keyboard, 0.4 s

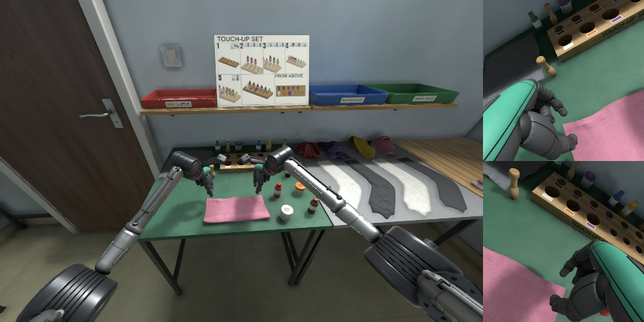R 62 480 473, -15 98 -15, -11 13 99, 17, tips 15 24 124, 15 70 125, 7 44 74, -10 41 66, -22 39 59. L -121 475 455, 19 98 -10, 12 -12 -99, 17, tips 15 -24 125, 15 -69 126, 7 -44 74, -10 -40 66, -21 -40 59. Base. Head 0 28. Camera 1297, 0 59 81, 100 0 0

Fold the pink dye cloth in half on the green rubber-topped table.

R> d2 r21 s24 i12 e1 j1 z2 thumb 0 -1 0 index -1 1 0 L> d3 r20 s22 i12 j1 z2 thumb 0 1 0 index -1 -1 0
